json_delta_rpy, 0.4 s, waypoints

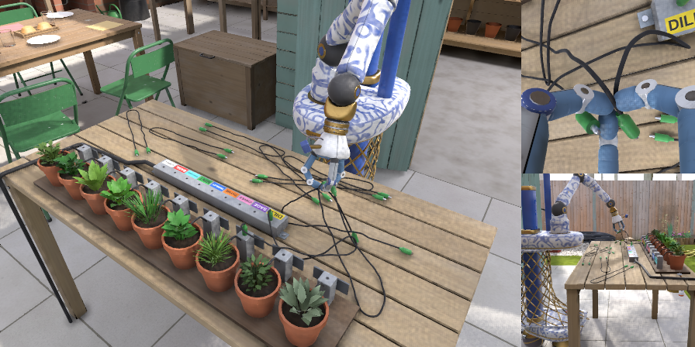R 524 237 131, 36 7 -93, -68 -66 -31, 4, tips 0 -3 132, 11 8 132, -11 7 132. Base. Camera 1223 580 736, -64 -50 -58, -60 80 -1

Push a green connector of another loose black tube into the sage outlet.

{"arm": {"position": {"x": 84.6, "y": -106.6, "z": 16.3}, "rotation": {"roll": 6.6, "pitch": -27.5, "yaw": -5.0}, "grip": 0.00, "thumb": {"thumb_x": 0.0, "thumb_y": 4.5, "thumb_z": -3.2}, "index": {"index_x": -4.9, "index_y": -4.4, "index_z": -3.9}, "middle": {"middle_x": 5.3, "middle_y": -3.8, "middle_z": -3.8}}, "base": {"forward": -0.1, "left": 0.1, "turn_left": 0.0}}
